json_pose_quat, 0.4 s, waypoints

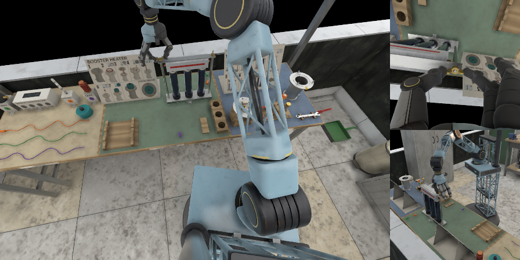R 735 495 1113, -1 -1 -100, -36 93 -1, 35, tips 0 -30 175, 30 94 176, 0 28 177, -30 103 174. Camera 4 211 1687, 47 6 -88, 12 -99 0
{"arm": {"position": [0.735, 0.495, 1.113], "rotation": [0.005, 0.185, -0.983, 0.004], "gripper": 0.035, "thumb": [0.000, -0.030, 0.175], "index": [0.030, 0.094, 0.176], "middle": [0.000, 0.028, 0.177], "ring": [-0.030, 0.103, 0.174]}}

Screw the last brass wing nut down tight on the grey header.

{"arm": {"position": [0.735, 0.496, 1.109], "rotation": [0.005, 0.133, -0.991, 0.004], "gripper": 0.037, "thumb": [0.000, -0.031, 0.176], "middle": [0.000, 0.029, 0.177]}}
